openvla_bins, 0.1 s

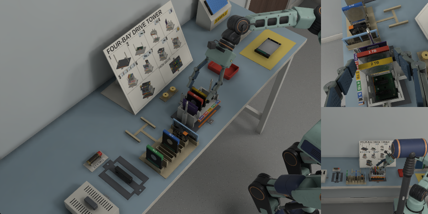R 154 -68 1475, -49 85 18, -76 -52 39, 81. Base. Camera 1212, 4 -64 -76

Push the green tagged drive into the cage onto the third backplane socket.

124 127 117 128 128 128 160 128 128 128
